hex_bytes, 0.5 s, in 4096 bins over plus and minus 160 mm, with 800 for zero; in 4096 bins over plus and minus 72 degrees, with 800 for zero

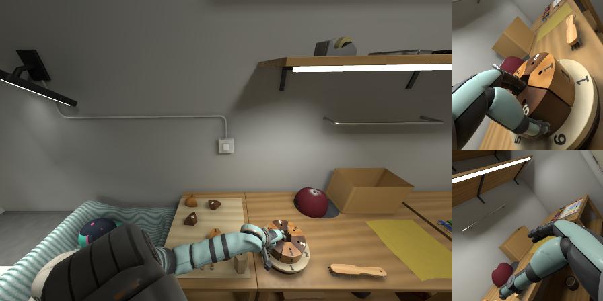R 420 464 -69, -25 2 97, 97 -6 25, 81, tips 13 -10 103, 18 89 104, 3 90 105. L 200 648 361, 21 97 13, -83 25 -49, 53, tips 13 -5 105, 18 -70 105, 3 -71 105. Base. Head 46 28. Camera 1539, -1 48 88, 100 1 0

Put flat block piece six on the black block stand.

8008008008008008000008008008008008008008008008008018018067FE8088033107FE8BE8058027668017FF782806800800800800800
